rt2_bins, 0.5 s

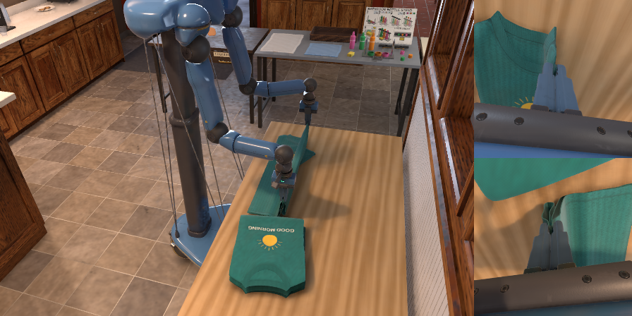R 461 -320 922, 2 0 -100, -100 0 -2, 4. L 462 319 922, 2 0 -100, 100 0 2, 4. Base. Camera 694 -1557 2034, -27 77 -58, 95 30 -4

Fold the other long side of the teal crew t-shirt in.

0 128 128 129 128 128 128 255 128 128 129 128 128 128 240 128 128 128
